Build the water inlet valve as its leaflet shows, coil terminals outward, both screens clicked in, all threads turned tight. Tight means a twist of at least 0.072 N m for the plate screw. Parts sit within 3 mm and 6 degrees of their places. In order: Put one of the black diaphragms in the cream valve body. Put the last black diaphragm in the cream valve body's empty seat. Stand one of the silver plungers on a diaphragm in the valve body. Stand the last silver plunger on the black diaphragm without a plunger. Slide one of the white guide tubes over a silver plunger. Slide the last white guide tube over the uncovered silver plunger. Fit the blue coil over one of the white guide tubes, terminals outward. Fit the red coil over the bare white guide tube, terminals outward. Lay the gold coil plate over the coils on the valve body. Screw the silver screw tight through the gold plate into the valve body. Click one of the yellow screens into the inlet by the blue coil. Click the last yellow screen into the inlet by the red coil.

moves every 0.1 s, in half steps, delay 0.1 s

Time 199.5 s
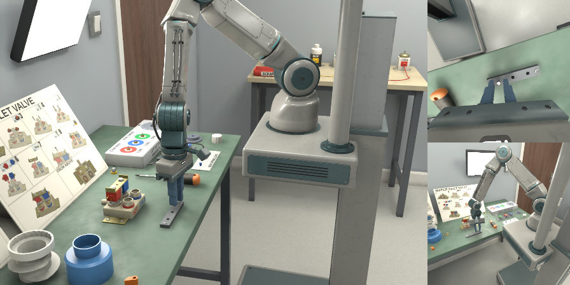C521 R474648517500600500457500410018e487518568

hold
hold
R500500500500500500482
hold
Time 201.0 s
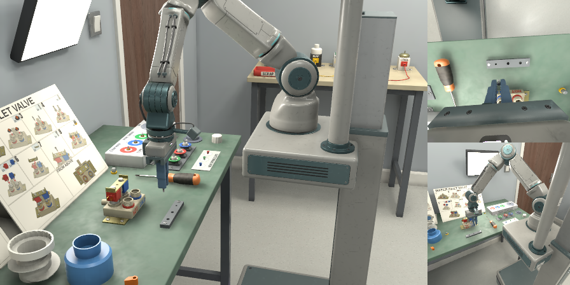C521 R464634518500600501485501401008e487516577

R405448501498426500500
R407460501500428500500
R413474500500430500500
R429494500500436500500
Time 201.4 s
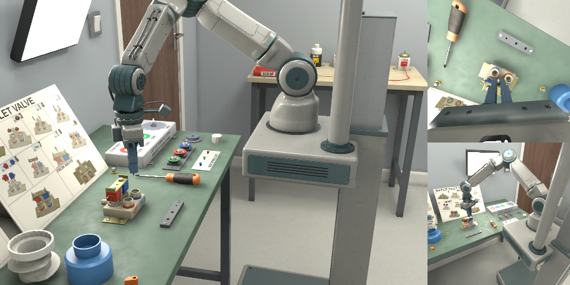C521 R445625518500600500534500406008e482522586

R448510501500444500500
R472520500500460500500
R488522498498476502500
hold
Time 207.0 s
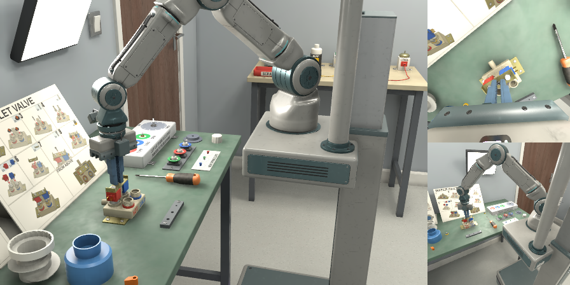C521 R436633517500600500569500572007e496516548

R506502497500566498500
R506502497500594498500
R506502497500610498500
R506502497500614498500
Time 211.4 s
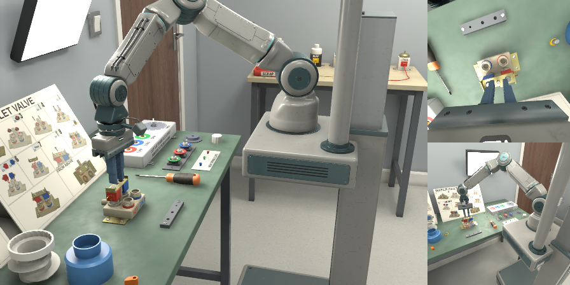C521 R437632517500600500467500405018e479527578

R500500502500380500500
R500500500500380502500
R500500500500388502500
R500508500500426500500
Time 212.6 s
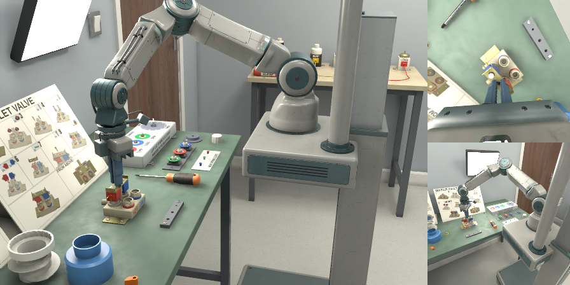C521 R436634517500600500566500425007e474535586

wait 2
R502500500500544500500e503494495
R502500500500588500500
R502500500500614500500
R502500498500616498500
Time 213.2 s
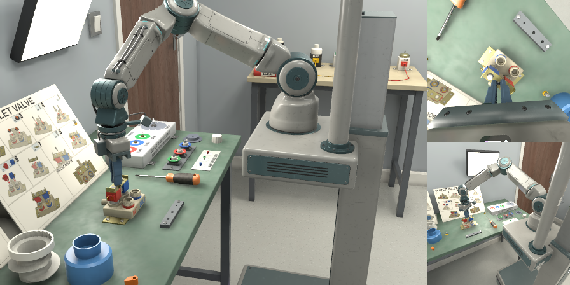C521 R436634517500600500543500410007e475533584

R502500498500616498500
R504500497500616500500
R504500497500614500500
R504500497500614500500
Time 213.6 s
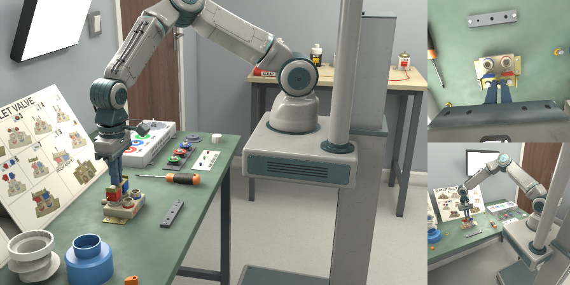C521 R436634517500600500465500407007e478528579

R504500497500616498500
R504500497500616498500
R504500497500616498500e514484472
R504500497500614498500
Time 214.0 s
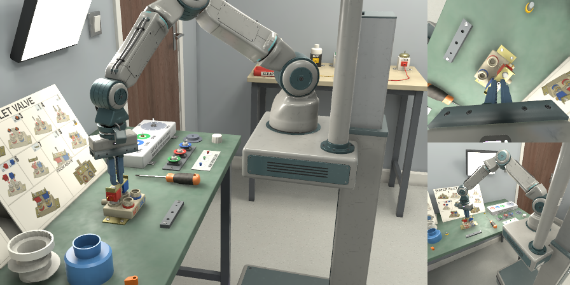C521 R436634517500600500408500460007e482523572

R504500497500614498500
R504500497500616498500
R504502497500616500500
R504502497500616498500
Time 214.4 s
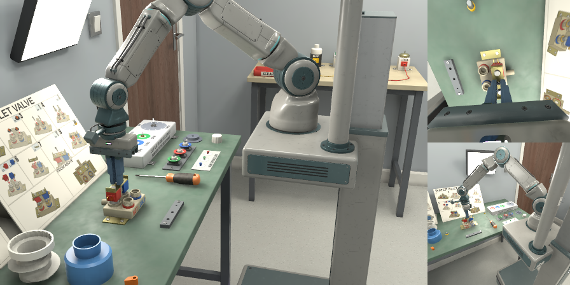C521 R436634517500600500407500538007e486520566

R504502497500614498500
R504502497500614498500
R504502497500614498500
R503502495500616498500
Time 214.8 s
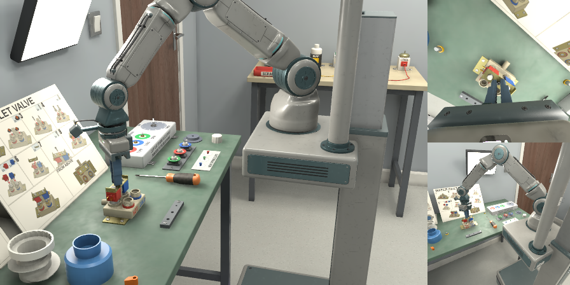C521 R436634517500600500462500593007e490518559

R503502495500616498500
R504502497500616498500
R504502497500616498500
R504502497500614498500
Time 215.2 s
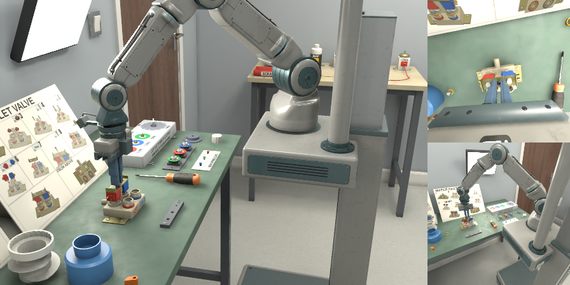C521 R436634517500600500540500592007e494517551

R504502497500614498500
R504502497500616498500
R504502497502616498500
R506502497502616498500
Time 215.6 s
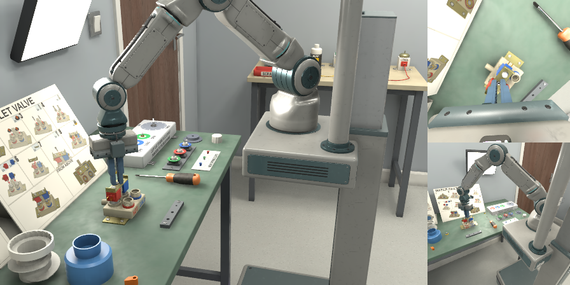C521 R436633517500600499594501535007e498517544

R506502497500614498500
R506502497500614498500
R506504497500614498500
R506504497500608498510
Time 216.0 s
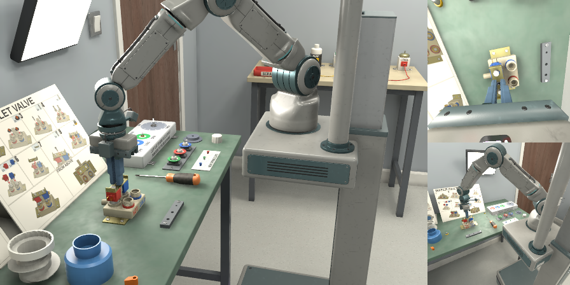C521 R436633517499600500591500458007e502518537

R506502497500572498505
hold
hold
R502500498
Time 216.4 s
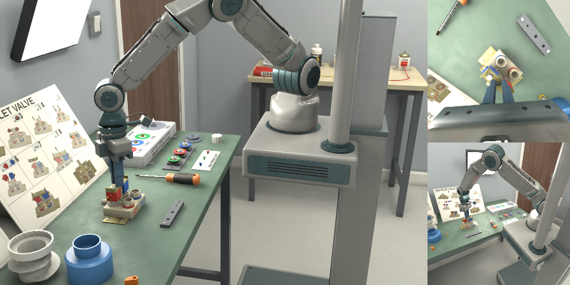C521 R437634517500600500558500418013e505519532

hold
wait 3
R500492498500484498500
R500486498500464500505
R502486498498428500500
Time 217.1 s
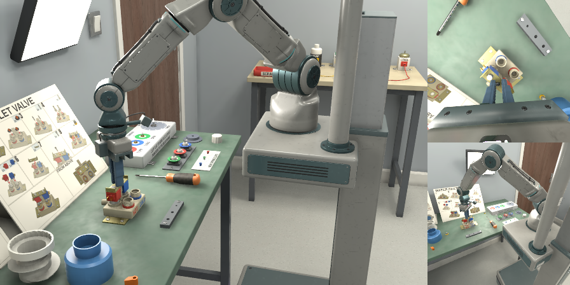C521 R437634517500600500560500420013e504519532

R502492500498398500500
R498498502500382500500
R498500500500380502500e476492544
R500500500498380500500
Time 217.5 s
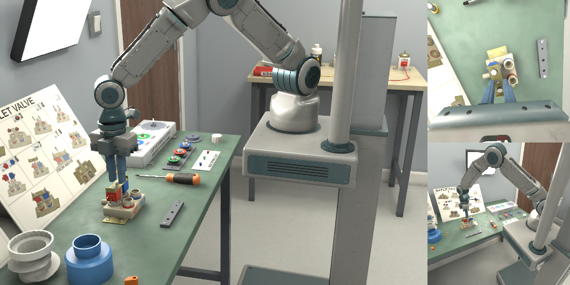C521 R437632517500600500595500470018e502517538

R500498502498380500500
R500498502498380500500
R502500500500380502500
R500500500500380502500
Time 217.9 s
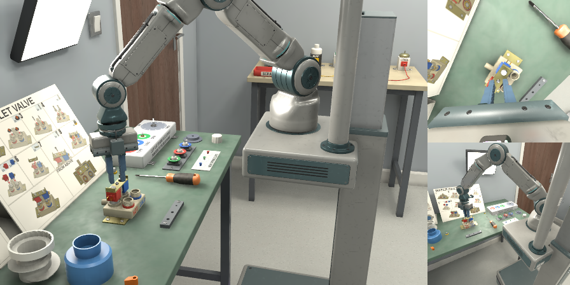C521 R437632517500600500586500550018e497516547

R500500500500380500500
R500500500500380500500
R500500502500380500500
R500500502498380500500
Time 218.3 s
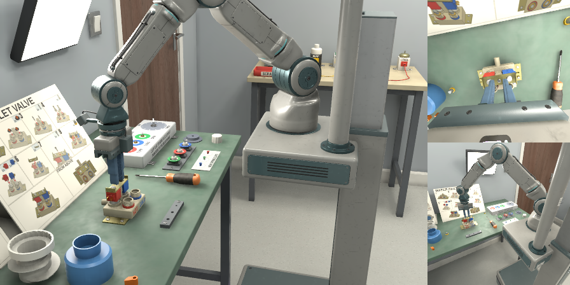C521 R437632517500600500521500598018e494516553

R500500500500380500500
R500500500500380500500
R500498500500380500500
R498498502498382500500
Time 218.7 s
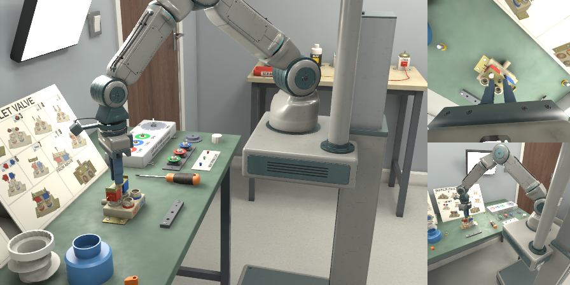C521 R437632517500600500442500581018e490517561

R498500502498380500500
R500500500500380500500
R500500500500380502500
R502500500500380502500
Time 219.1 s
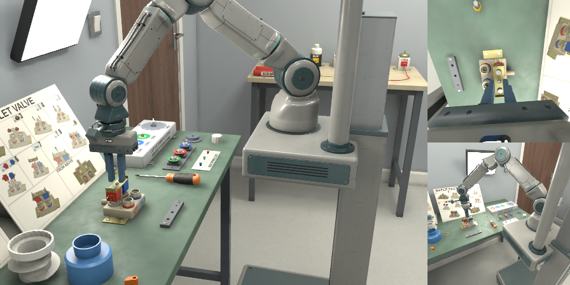C521 R437632517500600500401500512018e485520568

R500500502500380500500
R500498500500380500500
R500500500500380500500
R500500500498380500500
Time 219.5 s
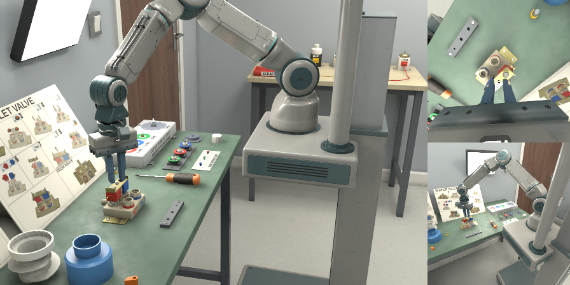C521 R437632517500600500424500435018e482524575

R500500500498380500500e479530537
R500500502500380500500
R500500500500380502500
R500500500500380502500
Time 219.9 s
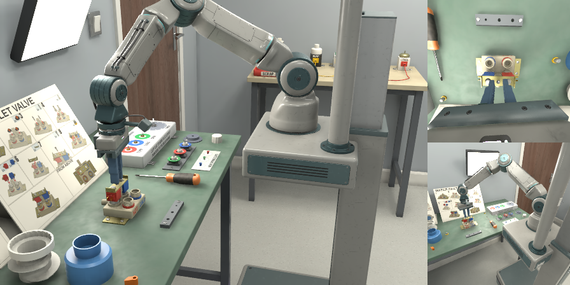C521 R437632517500600500498500400018e478529581

R500502500500388500500
R500508502500426500500
R500514500
R500512500500494500500
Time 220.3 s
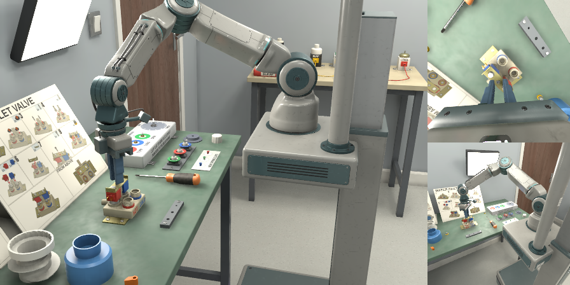C521 R437632517500600500564500423018e475534586

hold
R500500500
R500498500498502500482
hold
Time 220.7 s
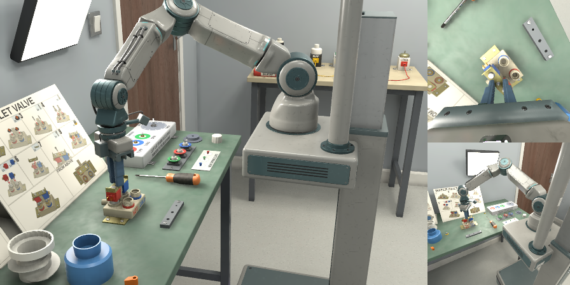C521 R437634517500600500566500425018e474535586

R502500500500500500500
hold
hold
hold
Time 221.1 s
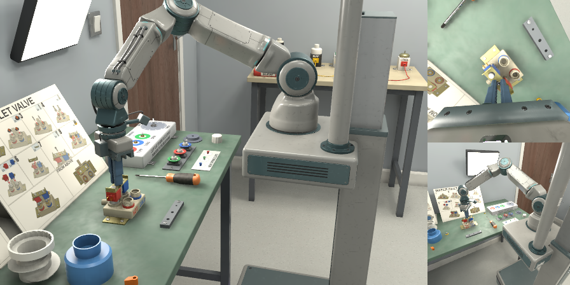C521 R436634517500600500566500425007e474535586

R502500500500544500500
R502500500500588498500e508484485
R502500500500614498500
R502500498500616498500
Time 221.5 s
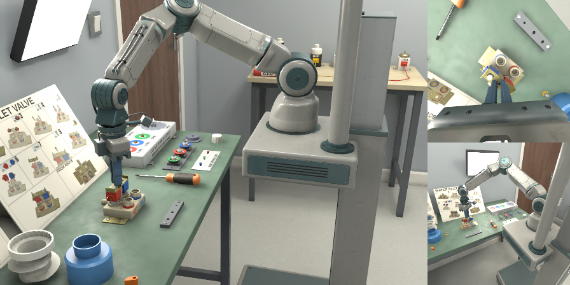C521 R436634517500600500543500410007e475533584

R502500498500616500500
R502500498500616500500
R502500498500616500500
R502500498500614498500
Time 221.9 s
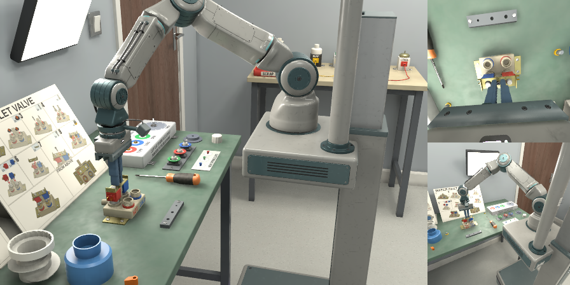C521 R436634517500600500465500406007e479528579

R502500498500614498500
R502500498500616498500e516482472
R504500497500616500500
R504500497500616500500
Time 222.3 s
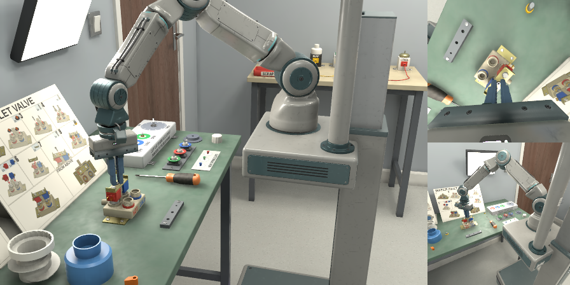C521 R436634517500600499408500460007e482523572

R504500497500614498500
R504502497500614498500
R504502497500614498500
R504502497500616498500
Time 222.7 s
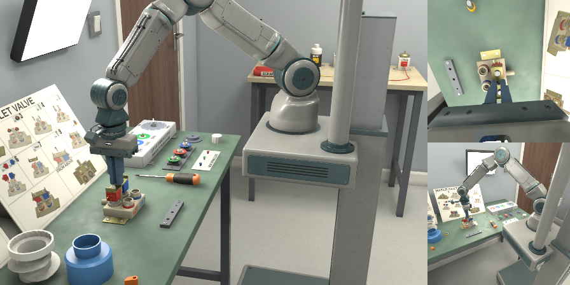C521 R436634517499600500407500537007e486520565

R504502497500616498500
R504502497500616498500
R504502497500614498500
R504502497500610498500
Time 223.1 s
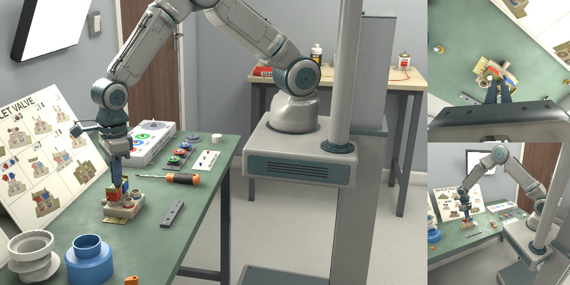C521 R436634517499600500462500593007e490518558

R504502497500586498500
R504502497500558498500
R504502497500542498500
R504502497500538498500
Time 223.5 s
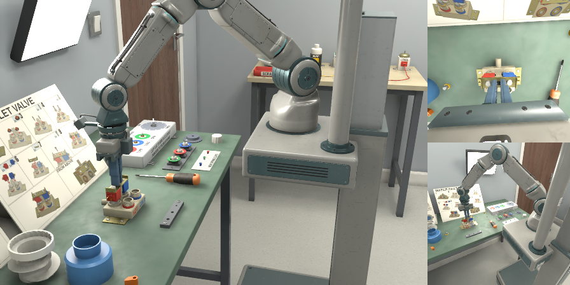C521 R436634517499600500522500597007e493517553

R504502497500538498500
R504502497500542498500
R504502497500566498500
R504502497500594498500
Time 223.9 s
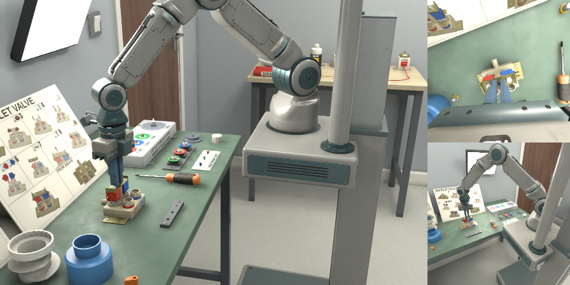C521 R436634517500600500549500587007e495517550

R504502497500610498500
R504502497500614498500
R504502497502616498500
R504502497502616498500e516506468
